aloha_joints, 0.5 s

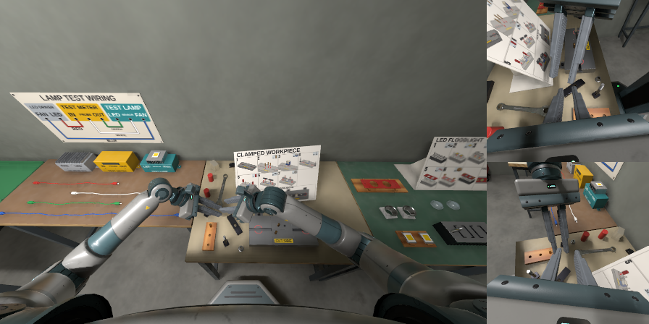R joints 25 24 -58 126 -147 70 4, 452 75 160, 29 64 -71, 92 -38 3, 32. L joints 13 38 -31 120 -111 74 -42, 445 108 127, 5 -67 -74, -100 -8 1, 21. Torso joints 929. Base. Head 0 48. Camera 133 0 792, 67 0 -75, 0 -100 0
[0.221, 0.672, -0.546, 2.091, -1.936, 1.284, -0.731, 0.16, 0.441, 0.415, -1.011, 2.198, -2.571, 1.222, 0.064, 0.25, 0.929, 0.000, 0.000, 0.000, -0.003, 0.838]

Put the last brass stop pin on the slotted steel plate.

[0.194, 0.826, -0.371, 1.990, -1.749, 1.248, -0.824, 0.16, 0.435, 0.406, -1.026, 2.185, -2.577, 1.216, 0.054, 0.25, 0.929, 0.000, 0.000, 0.000, -0.003, 0.838]
